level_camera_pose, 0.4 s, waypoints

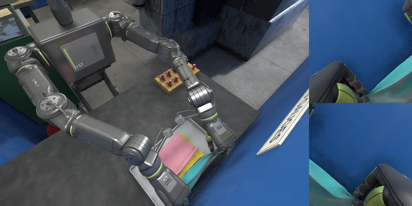R 74 551 18, 22 95 -23, 70 -32 -64, 1, tips 16 28 123, 21 43 123, 4 45 124, -12 47 122, -27 49 110. L 219 549 148, 17 94 -28, -51 33 79, 1, tips 15 -28 124, 20 -43 123, 4 -44 124, -12 -47 122, -28 -49 109. Base. Camera 705, -1 83 56, 100 1 0
R519638255522595477570468436001t500500500i500500500m500500500r500500500l500500500 L555637287517594472449533579001t500500500i500500500m500500500r500500500l500500500 B500500500

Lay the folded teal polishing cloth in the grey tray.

R505658270511599487573484433000t501514496i499495498m500498498 L542657302509598485447517583000t501485496i500505498m500502499l500499500
